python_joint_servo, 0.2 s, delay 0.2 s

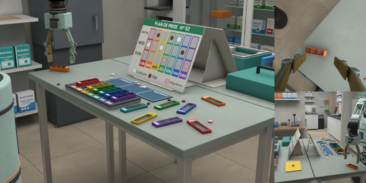R joints -49 69 52 0 60 16, 713 787 72, -1 -2 -100, 55 -83 1, 118. Torso joints 262. Base. Camera -242 -1112 546, 58 76 -30, 79 -61 -1
arm.servo_j([-0.857, 1.213, 0.904, -0.004, 1.049, 0.276])
arm.gripper.move(0.118)
torso.move(0.262)
base.move(0.000, 0.000, 0.000)

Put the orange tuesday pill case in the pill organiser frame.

arm.servo_j([-0.871, 1.247, 0.821, 0.002, 1.073, 0.331])
